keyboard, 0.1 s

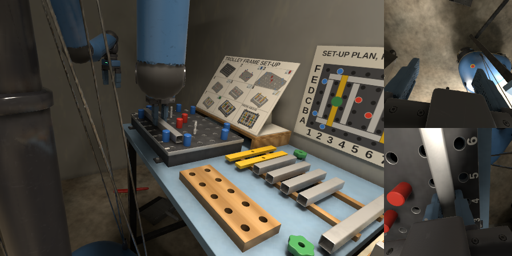R -99 256 743, 0 100 0, -86 0 -51, 25. L -410 199 1122, 0 100 0, 82 0 -58, 94. Base. Camera 331, 3 34 94, 100 -9 0

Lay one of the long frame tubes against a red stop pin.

R> a1 f1 s1 x11
